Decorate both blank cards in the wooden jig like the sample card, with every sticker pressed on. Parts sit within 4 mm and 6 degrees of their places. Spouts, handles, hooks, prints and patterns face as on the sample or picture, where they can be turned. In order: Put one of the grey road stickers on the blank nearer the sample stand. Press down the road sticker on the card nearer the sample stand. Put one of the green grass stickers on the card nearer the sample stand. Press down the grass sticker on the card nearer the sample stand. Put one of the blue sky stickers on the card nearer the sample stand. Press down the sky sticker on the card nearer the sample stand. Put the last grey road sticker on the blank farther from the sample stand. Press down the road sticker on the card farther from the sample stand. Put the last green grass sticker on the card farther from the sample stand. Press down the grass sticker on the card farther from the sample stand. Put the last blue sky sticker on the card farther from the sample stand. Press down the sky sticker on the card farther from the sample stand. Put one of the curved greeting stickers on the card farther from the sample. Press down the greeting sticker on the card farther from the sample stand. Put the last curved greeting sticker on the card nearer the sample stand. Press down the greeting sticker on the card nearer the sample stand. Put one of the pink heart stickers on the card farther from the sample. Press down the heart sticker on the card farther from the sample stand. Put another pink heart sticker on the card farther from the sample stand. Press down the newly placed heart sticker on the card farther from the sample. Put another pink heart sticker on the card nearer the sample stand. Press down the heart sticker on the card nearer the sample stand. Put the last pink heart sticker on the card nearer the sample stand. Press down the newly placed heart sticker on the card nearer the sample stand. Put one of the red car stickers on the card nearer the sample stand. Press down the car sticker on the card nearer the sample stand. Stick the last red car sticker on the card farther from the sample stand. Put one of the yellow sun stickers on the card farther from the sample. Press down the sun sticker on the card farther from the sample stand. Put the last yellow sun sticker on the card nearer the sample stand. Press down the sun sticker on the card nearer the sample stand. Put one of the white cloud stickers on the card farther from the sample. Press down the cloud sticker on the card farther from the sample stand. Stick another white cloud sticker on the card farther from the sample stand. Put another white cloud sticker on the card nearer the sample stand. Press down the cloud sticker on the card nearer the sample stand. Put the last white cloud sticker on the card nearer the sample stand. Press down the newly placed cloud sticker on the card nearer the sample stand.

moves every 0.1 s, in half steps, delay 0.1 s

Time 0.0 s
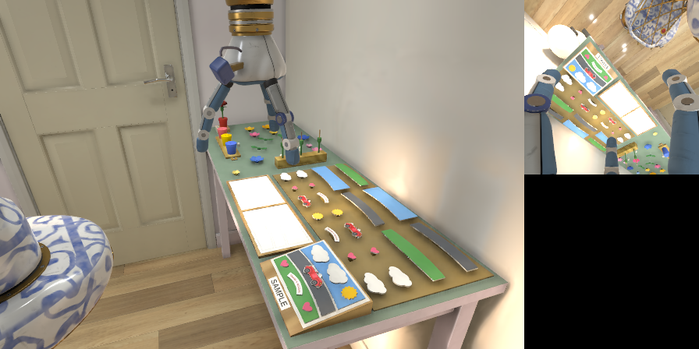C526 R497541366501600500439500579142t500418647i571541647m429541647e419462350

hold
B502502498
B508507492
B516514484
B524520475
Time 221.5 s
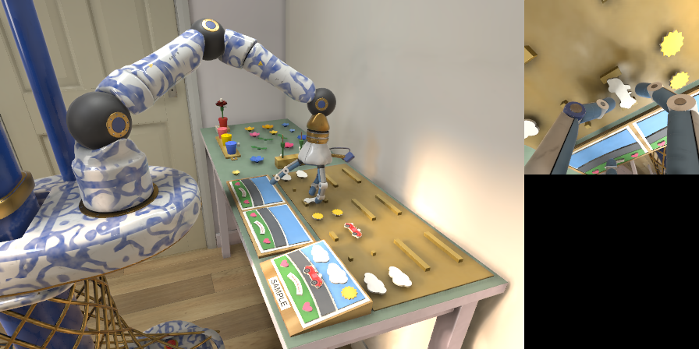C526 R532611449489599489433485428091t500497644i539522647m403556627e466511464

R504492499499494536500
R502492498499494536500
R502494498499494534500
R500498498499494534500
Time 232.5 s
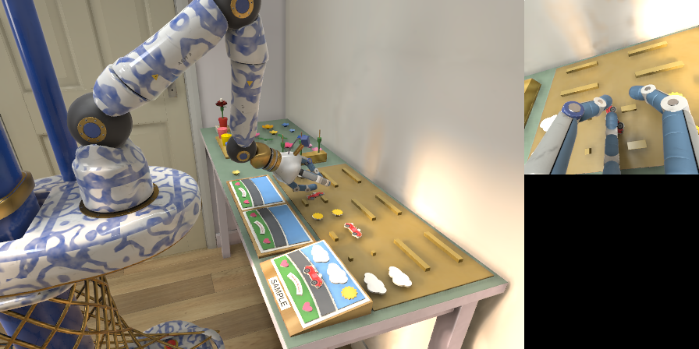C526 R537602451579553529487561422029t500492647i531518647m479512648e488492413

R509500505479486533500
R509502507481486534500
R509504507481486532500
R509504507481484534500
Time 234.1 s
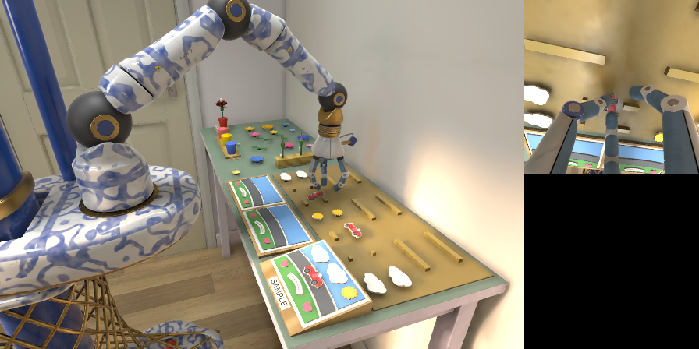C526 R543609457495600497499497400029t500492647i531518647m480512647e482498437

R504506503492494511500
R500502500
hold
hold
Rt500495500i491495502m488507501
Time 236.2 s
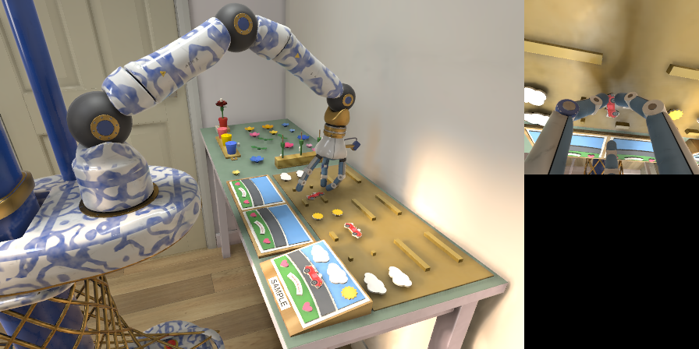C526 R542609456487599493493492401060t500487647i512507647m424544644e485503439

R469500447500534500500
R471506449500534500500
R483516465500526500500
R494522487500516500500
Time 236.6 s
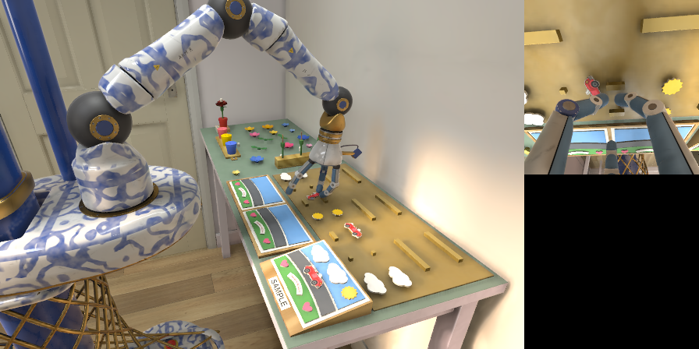C526 R536610446486599497468493405060t500487647i512507647m424544644e483497435

R498516500
hold
R500500500
hold
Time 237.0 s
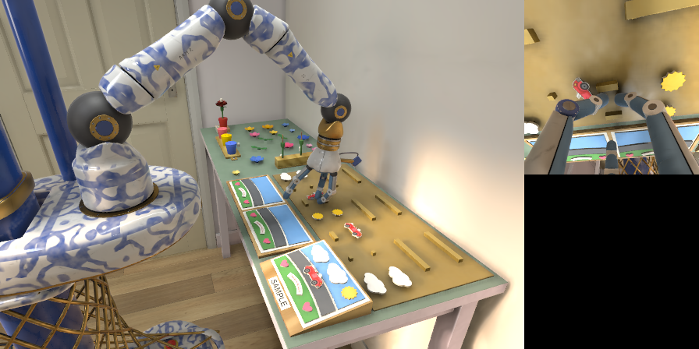C526 R535613444486599498461493408060t500487647i512507647m424544644e484497435

hold
R500500500496500499500
R500502502494500499500
R499504504
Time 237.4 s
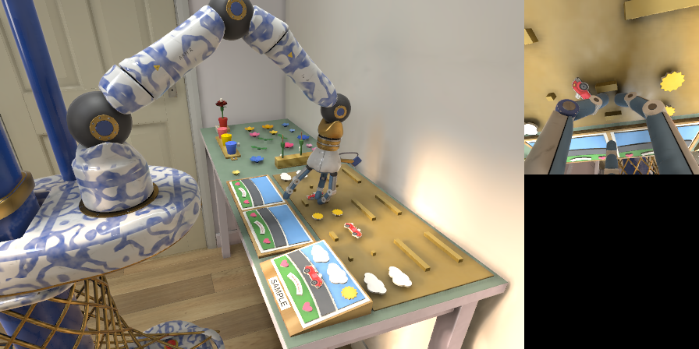C526 R535613444486599496462491408060t500487647i512507647m424544644e484498435

R497502504498500500500
R497500506
R497500508t500499500
R497500510t500498500
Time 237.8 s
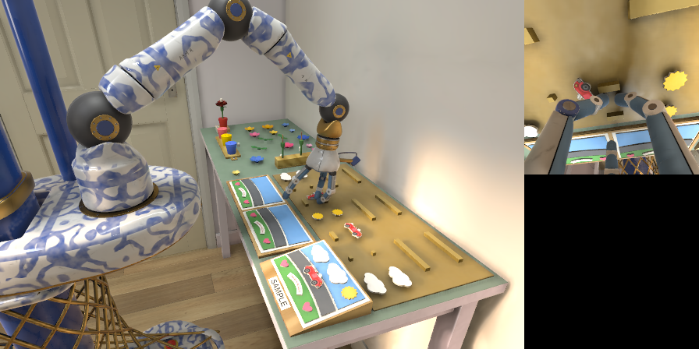C526 R535613445487599495461490408059t500488646i512507647m424544644e483498437

R495500509t500496501
R492500511t500493503
R495502509t500491504
R497502508t500490505
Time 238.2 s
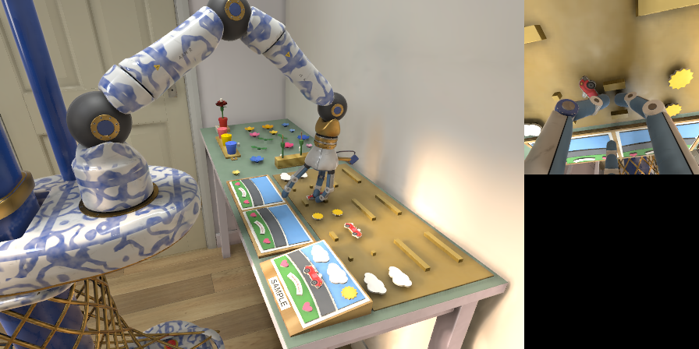C526 R534613447487599495462490408059t500488645i512507647m424544644e482498438

R497504508t500489506
Rt500488506
Rt500488505
Rt500488504
Rt500488503
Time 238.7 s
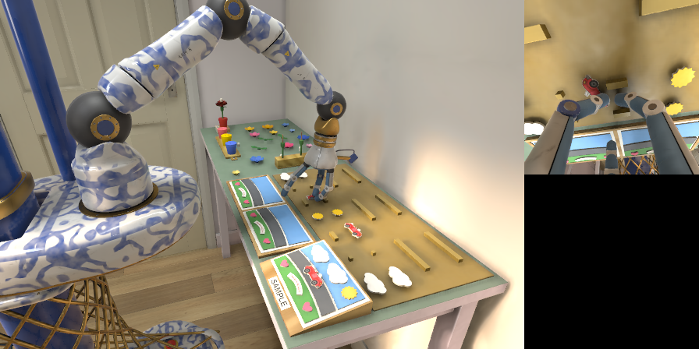C526 R534612448487599495461490408060t500487647i512507647m424544644e482498438

R497506504t500488502
R497502504t500489501
R499496504500498500500t500491501
R500490502500492500500t500496501
R500486500502484498500t500505500
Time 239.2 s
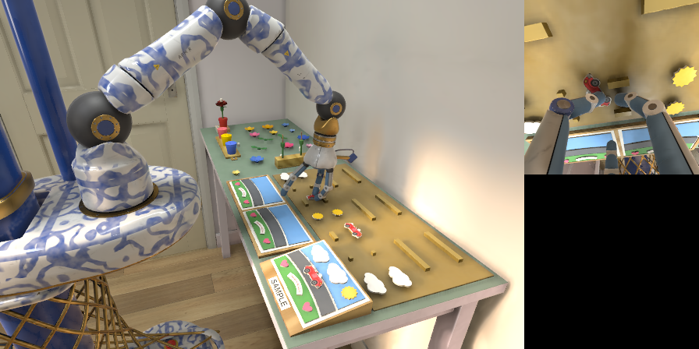C526 R534612448487599495462490408065t500479647i512507647m424544644e482498438

R500488502502474498500t500508500
R502494502503468496500t500506499
R501498504505464497500t500503500
R501498504505464497500t500502500
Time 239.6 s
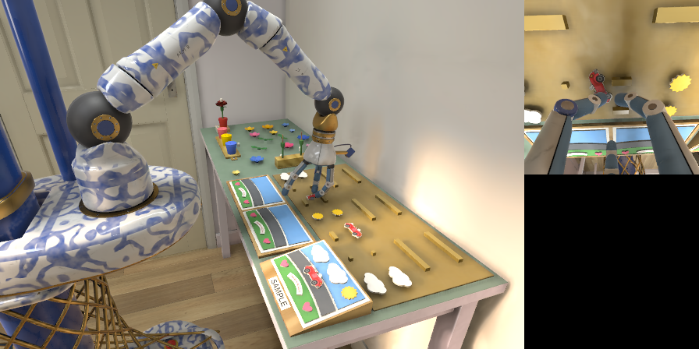C526 R534610449490599494478492403061t500485647i512507647m424544644e481495437

R503498507505466497500t500501500
R503500508503466496500
R503500507503464496500
R503498507505464497500
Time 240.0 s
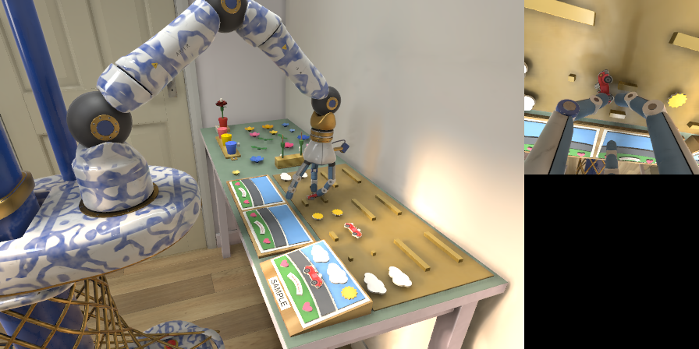C526 R535610450494600495503495400060t500486647i512507647m424544644e480494436

R503498507504464499500
R503500507505466497500
R503500507505466497500
R503498505505464497500
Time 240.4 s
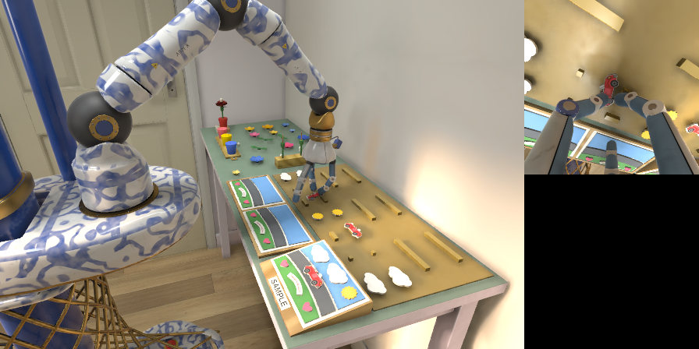C526 R536610451497600496529497404060t500486647i512507647m424544644e481493434

R501500504505464497500
R502500502503468496500
R500500500502480498500
R500500500
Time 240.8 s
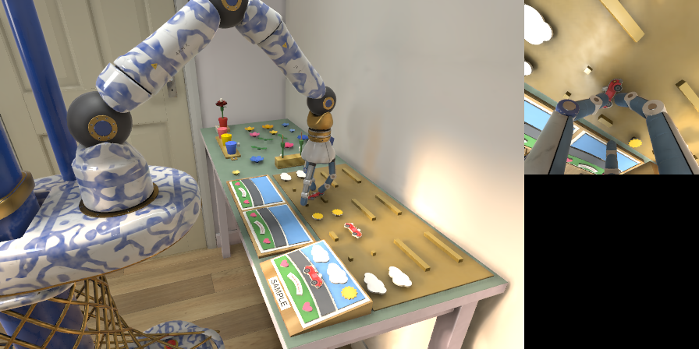C526 R536610452500600498552499414060t500486647i512507647m424544644e481492432

hold
hold
Rt500497501i503502501
Rt500480505i517510505m501499500
Rt500459506i538522506m503498502
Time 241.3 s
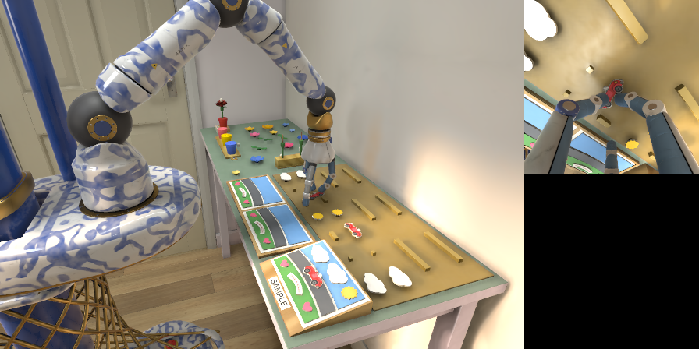C526 R536610452500600499554499416061t500486647i512507647m424544644e481492431

Rt500446501i551529500m504498502
Rt500453495i544525495m504498502
Rt500469493
Rt500485495
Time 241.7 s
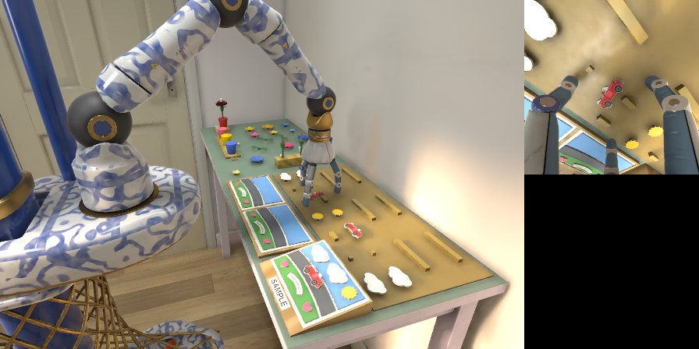C526 R536610452500600499554499416130t500432651i559534651m428542646e481492431

hold
hold
Rt500501500
Rt500510500i496498499m505497500
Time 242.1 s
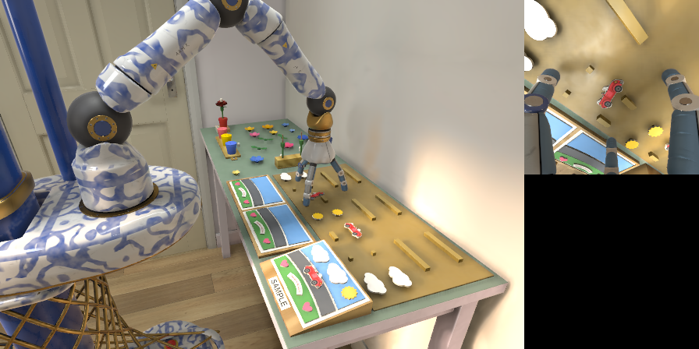C526 R536610452500600499554499416142t500417646i571540647m429541646e481492431

Rt500514500i491495499m510494500
Rt500512500i491495499m510494500
Rt500508500i491495500m510495500
Rt500506500i490494500m510495500
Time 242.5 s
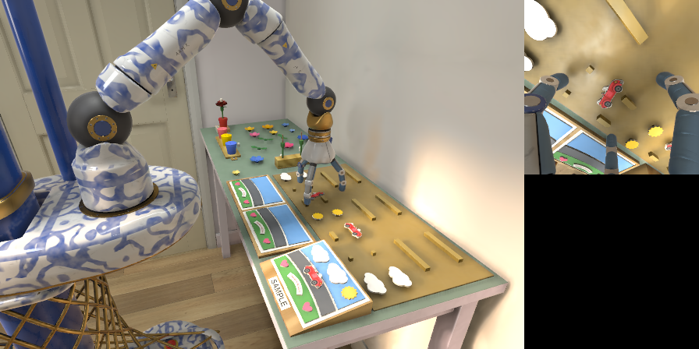C526 R536610452500600499554499416126t500430646i562536647m438536647e481492431

Rt500505500i489494500m510494500
Rt500505500i490494500m510494500
Rt500506500i490494500m510494500
Rt500507500i490494500m510494500
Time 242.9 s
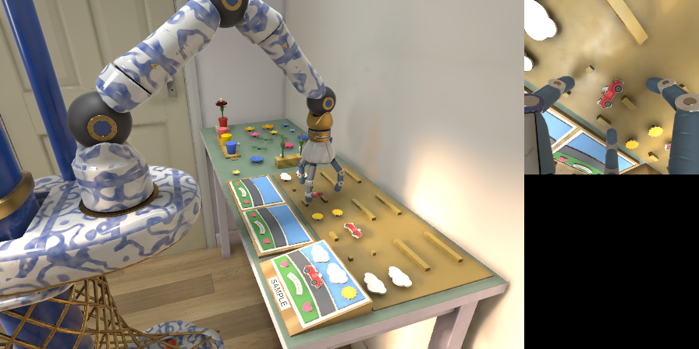C526 R536610452500600499554499416104t500437647i551529647m449529647e481492431

Rt500508500i490494499m510494499
Rt500508500i490494495m510494495
Rt500508500i489494491m510494491
Rt500508500i489494487m511494487
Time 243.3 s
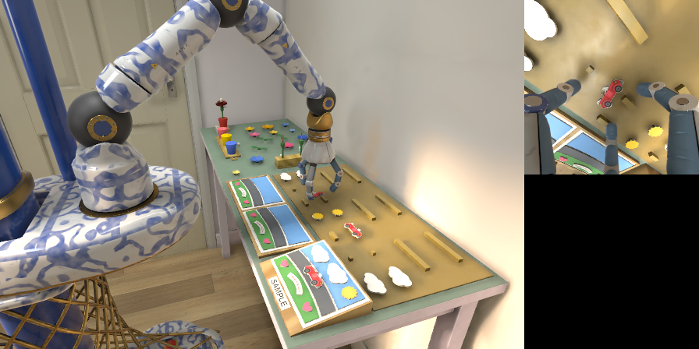C526 R536610452500600499554499416079t500446647i539522645m462522645e481492431

Rt500510496i496498494m504498494
Rt500512492i496498495m504498495
Rt500512489
Rt500511492i497498499
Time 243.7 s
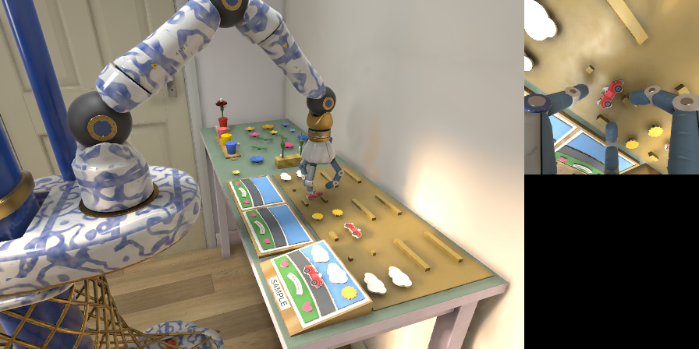C526 R536610452500600499554499416056t500459643i529517635m471517635e481492431

Rt500512497i488493493m511493493
Rt500499500i500500499m500500499
Rt500499497i501501500m499500500
Rt500497498i506504503m495503503
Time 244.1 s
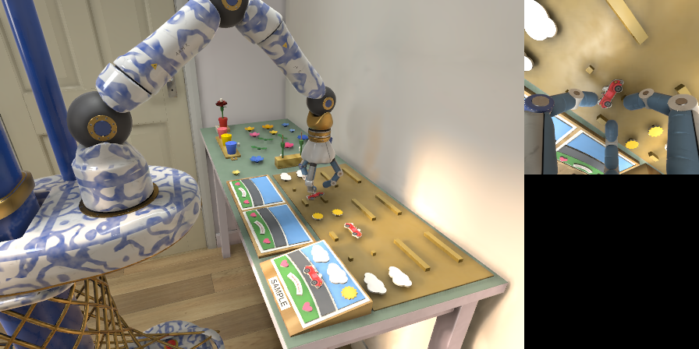C526 R536610452500600499554499416036t500471636i521512630m478513630e481492431

Ri503502501
Rt500500499
hold
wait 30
R501506496500496498500
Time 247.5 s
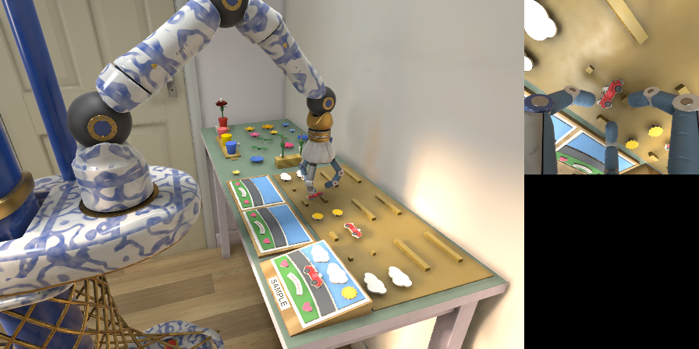C526 R536610452500600499554499416046t500469633i527516633m473515633e481492431

R499512494500492498500
R499518496
R498522498
R500522500
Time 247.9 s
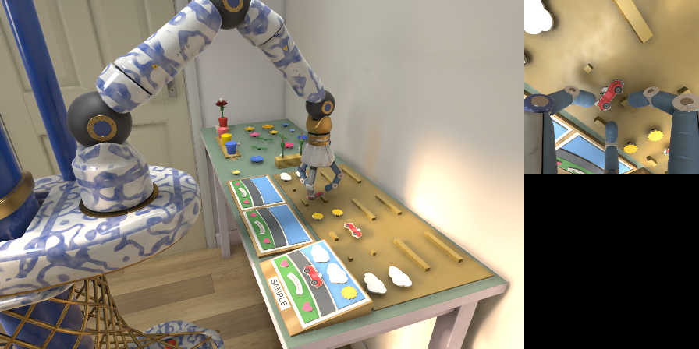C526 R536613452501600499557499418046t500469633i527516633m473515633e482492431

R500516500
R500512500
R500510500
hold
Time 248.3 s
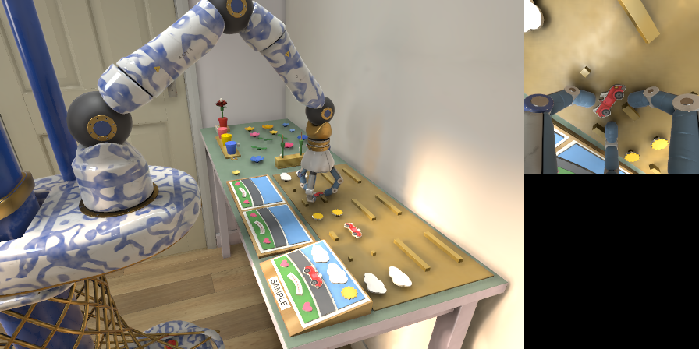C526 R536616452501600499557499418046t500469633i527516633m473515633e483495431

hold
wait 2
R500500500500498500500
R500502500
R500504500
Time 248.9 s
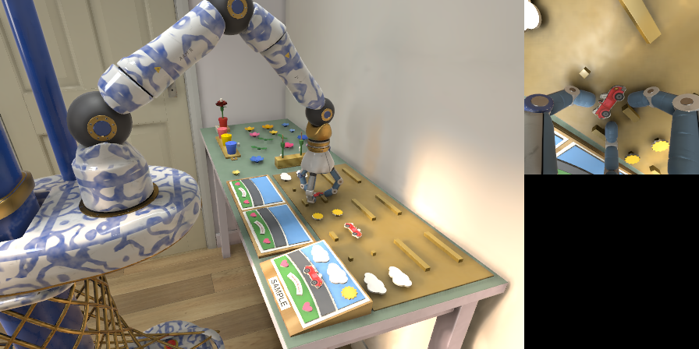C526 R536617452501600499558499418046t500469633i527516633m473515633e484495431

hold
R500502500
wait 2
Rt500502500i498499500m503499500
R500502500t500504500i496497500m505497500
hold
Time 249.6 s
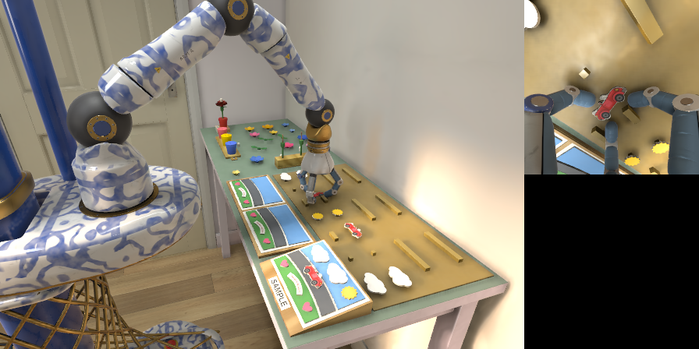C526 R536617452501600499558499419046t500469633i527516632m473515633e484496432

Rt500504500i496497500m504498500
Ri499499499m501499499
Rt500504499i496498498m504498498
Rt500505498i493497497m506496497
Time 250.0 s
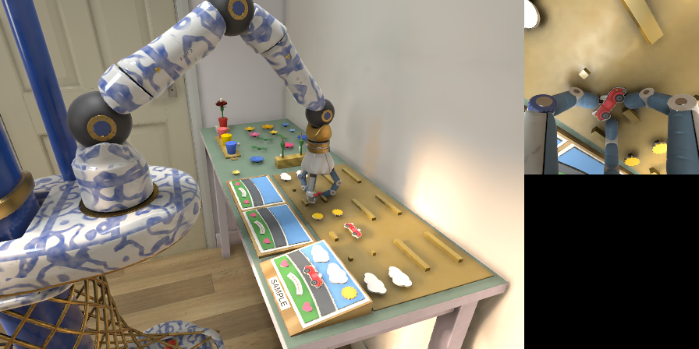C526 R536618452501600499558499419036t500474632i523513632m478513632e484496432

Ri493496497m506497497
Rt500505498m506496497
Ri497495498m505496497
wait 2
Rm505495497
hold
Ri498495498m504495497
hold
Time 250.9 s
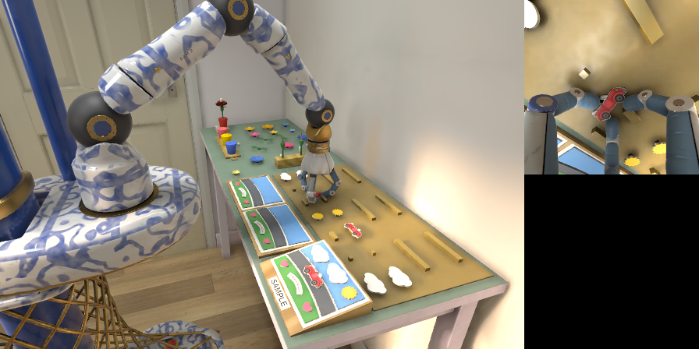C526 R536618452501600499558499418032t500474632i520513632m480512632e484496432

Ri499495499m503496498
hold
Rt500504498i500495499
R500500500m502496498
hold
R500498500i501496499
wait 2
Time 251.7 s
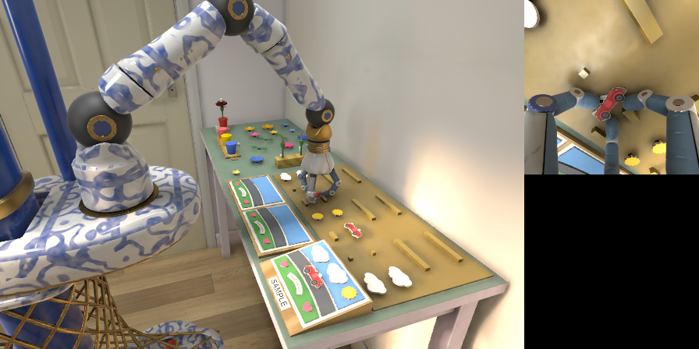C526 R536617452501600499558499418033t500474632i520513632m480512632e484496432

Rm501497499
hold
R500498500
hold
R500496500
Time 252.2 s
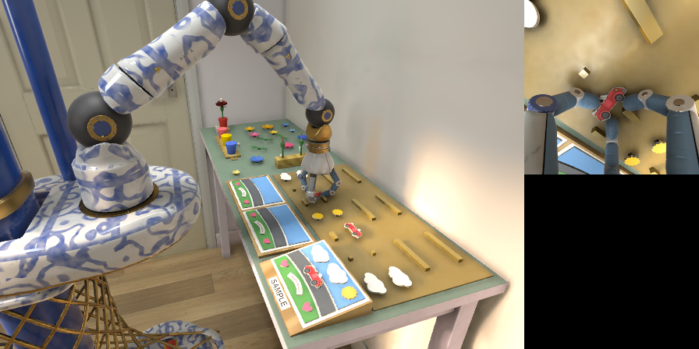C526 R536617452501600499558499418033t500474632i520513632m480512632e484496432

Rt500502500i496499499m503499499
Ri497501500m502500500
Rt500500501i498501500m501501500
Ri500501501m500500501
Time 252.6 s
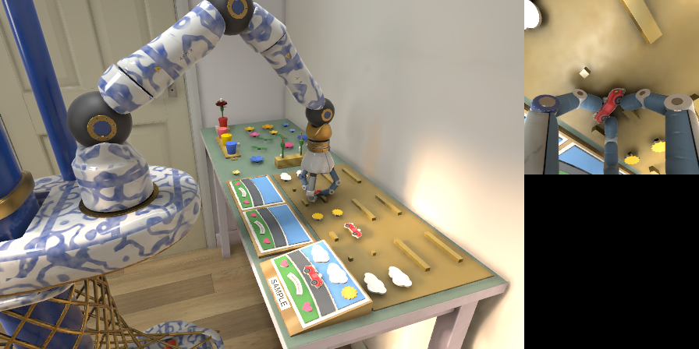C526 R536617452501600499558499419027t500478631i519510631m482510631e484495431

hold
Rm499500501
R500498500
hold
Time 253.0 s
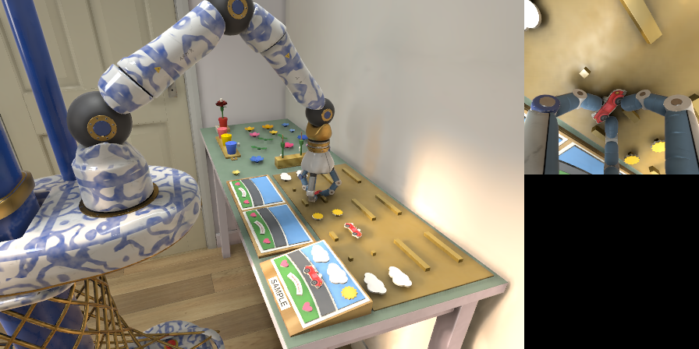C526 R536617452501600499558499419027t500477632i519511632m482510632e484495431

R500494500
R500492500
R500490500
R500488500t500500501
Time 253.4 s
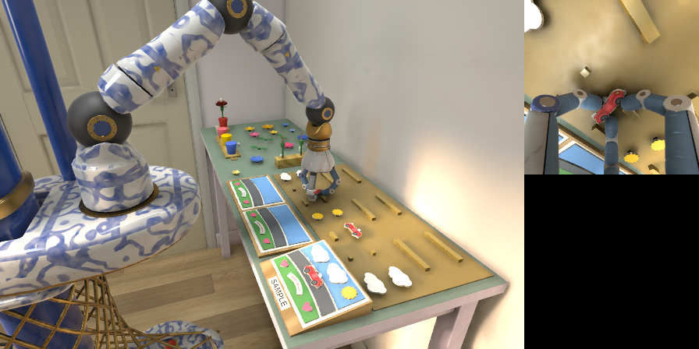C526 R536616452501600499558499419028t500477632i519511632m482510632e484495431

R500486500
R500484500
Rt500501500
hold
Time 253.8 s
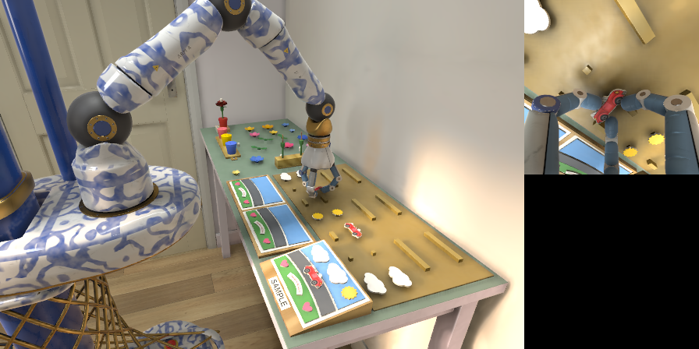C526 R536613452501600499558499419028t500477633i519511632m482510632e482493431

hold
R495494495500516500500
R490490488500532500500
R483488481500538500500
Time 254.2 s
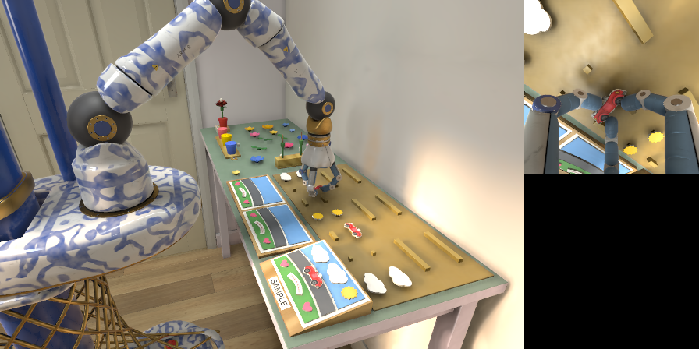C526 R536612451501600499555499416028t500478633i519511632m482510632e482492431

R479492475500538500500
R474494472500538500500
R474498470500538500500
R474498470500538500500
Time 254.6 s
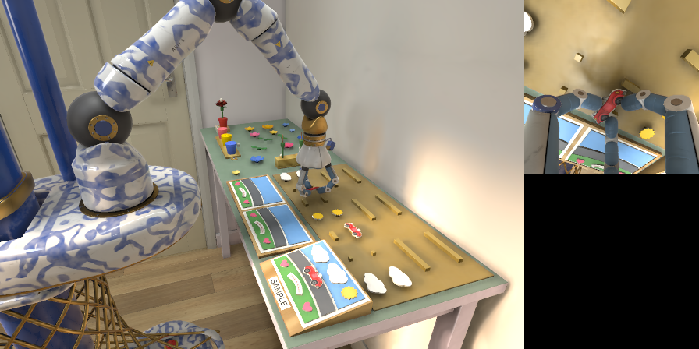C526 R532611447501600499530499404028t500478633i519511632m482510632e479488431

R474500470498538500500e487484492
R472498472498538500500e487484492
R472500470500538500500e487486494
R474498470500538500500
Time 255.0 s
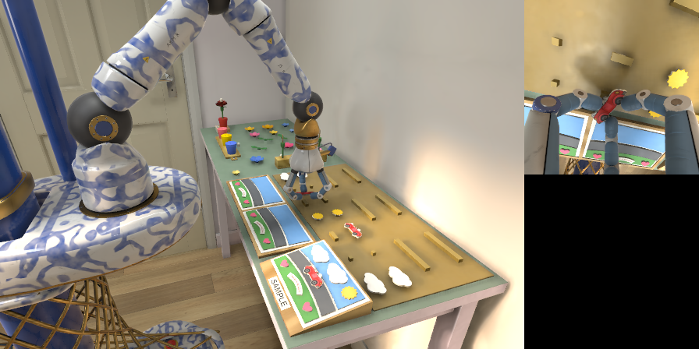C526 R526611441501600499502499400028t500478633i519511632m482510632e476485429

R474500470500538500500
R474500472500538500500
R472500472500538500500
R472498470500538500500
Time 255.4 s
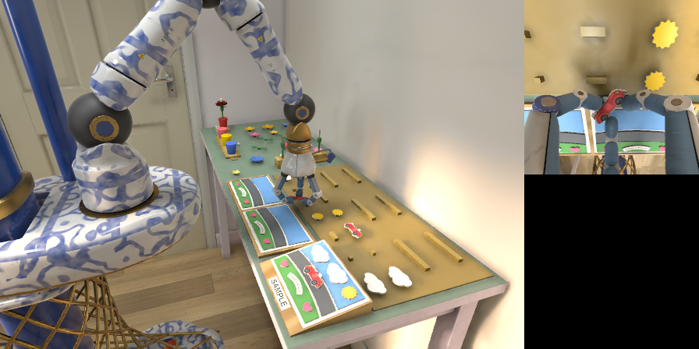C526 R521611434501600499475500403028t500478633i519511632m482510632e473482429

R474498470500538500500
R474500470500538500500
R472500470500538500500
R474500470498538500500
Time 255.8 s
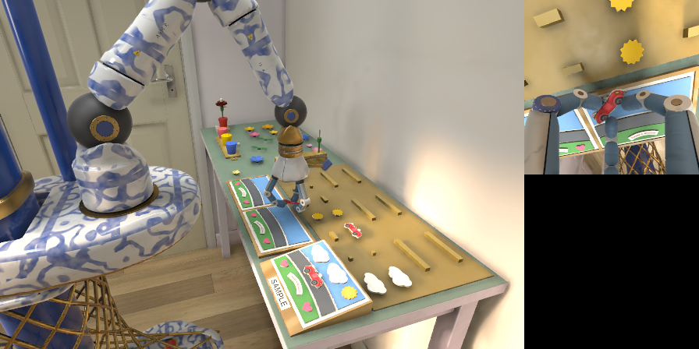C526 R515611428501600499449500414028t500478633i519511632m482510632e470480427

R474498470498538500500
R474500472500538500500
R472502472500538500500
R474504472500538500500
